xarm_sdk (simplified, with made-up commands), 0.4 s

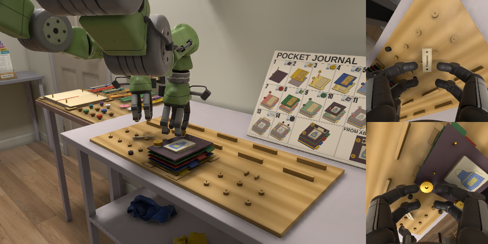R 451 71 868, -4 7 -100, -85 -53 0, 27, tips 19 -21 130, 18 22 131, -18 20 130, -18 -21 130. L 456 225 866, -12 -17 -98, 66 72 -20, 33, tips 19 25 131, 18 -25 131, -18 -24 131, -18 24 130. Base. Camera -100 -529 1183, 66 68 -33, 71 -70 -2
right.set_servo_cartesian([451.0, 71.1, 867.9, 180.0, 4.8, -57.9])
right.set_gripper_position(183)
right.move_thumb(18.6, -21.5, 130.2)
right.move_index(18.4, 21.7, 130.6)
right.move_middle(-18.4, 20.4, 130.1)
right.move_ring(-18.4, -20.9, 130.2)
left.set_servo_cartesian([456.0, 225.3, 865.6, -168.2, 1.8, 137.6])
left.set_gripper_position(225)
left.move_thumb(18.8, 24.7, 130.7)
left.move_index(18.4, -24.7, 130.7)
left.move_middle(-18.4, -24.3, 130.5)
left.move_ring(-18.4, 24.5, 130.2)
base.move(0.0, 0.0, 0.0)

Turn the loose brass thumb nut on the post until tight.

right.set_servo_cartesian([443.2, 56.9, 867.7, 179.9, 4.8, -4.9])
right.set_gripper_position(181)
right.move_thumb(18.6, -21.4, 130.2)
right.move_index(18.4, 22.0, 130.5)
right.move_middle(-18.4, 20.0, 129.6)
right.move_ring(-18.4, -21.0, 130.1)
left.move_thumb(18.8, 24.6, 130.7)
left.move_index(18.4, -25.0, 130.8)
left.move_middle(-18.4, -24.6, 130.6)
left.move_ring(-18.4, 24.6, 130.1)
